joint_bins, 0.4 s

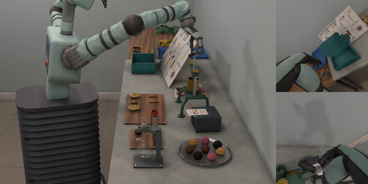R joints 128 58 -109 63 -134 121 -128, 620 -342 295, -2 -1 -100, 31 -95 0, 30, tips 12 18 104, 18 60 106, 3 61 105. L joints -29 99 98 112 160 -137 84, 294 399 390, 0 0 -100, -100 0 0, 81, tips 13 10 103, 18 -89 104, 3 -90 105. Torso joints 208. Base. Camera -130 -1968 827, 25 89 -39, 96 -28 -1

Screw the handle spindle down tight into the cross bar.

132 126 126 121 129 131 121 96 128 128 128 128 128 128 128 128 128 128 128 128 128 128 128 128 255 128 128 128 128 128 128 128 128 128 128 128 128 128
